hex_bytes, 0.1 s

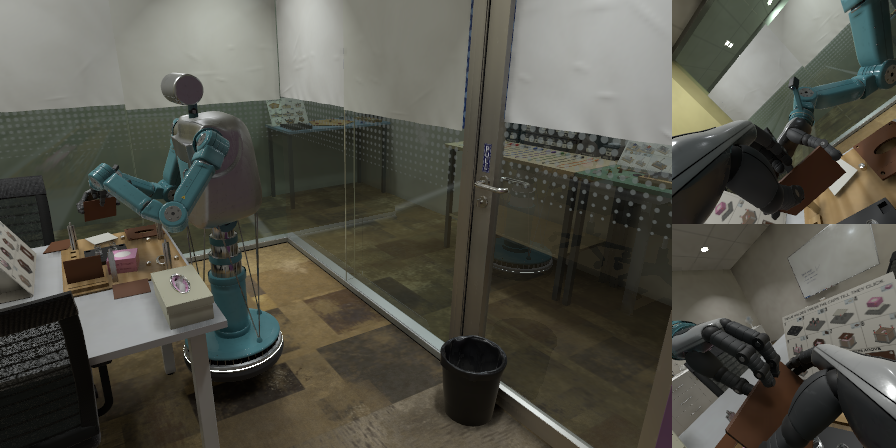R -921 547 1776, 58 37 -73, -78 0 -62, 96, tips 14 -17 120, 22 111 122, 4 111 123. L -909 516 1762, -27 90 35, 57 45 -69, 30, tips 15 -25 125, 21 -70 126, 4 -70 126. Base. Camera 1517, -1 34 94, 100 2 0

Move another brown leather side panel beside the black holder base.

800800800800800800000800800800800800800800800800800800800800800800CD67FF7D77FF800826800800826800800800800
